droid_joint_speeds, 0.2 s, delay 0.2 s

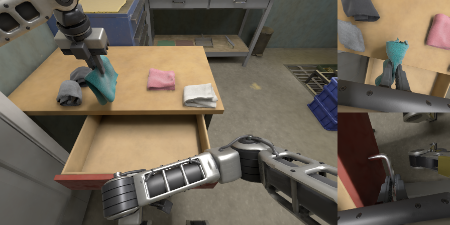R joints 47 -3 -100 104 36 -98 17, 226 88 710, 20 -1 -98, -98 -1 -20, 10. L joints 85 42 -73 90 78 -96 -133, 530 219 963, 20 1 -98, 2 -100 0, 9. Torso joints 358. Base. Head 0 49. Camera 119 0 1228, 66 0 -75, 0 -100 0

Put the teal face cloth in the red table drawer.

[-0.04, -0.01, 0.03, 0.00, 0.08, -0.02, -0.02, 1.00, 0.00, 0.00, 0.00, 0.00, 0.00, 0.00, 0.00, 0.95, 0.000, 0.000, 0.000, 0.00, 0.00, 0.00]
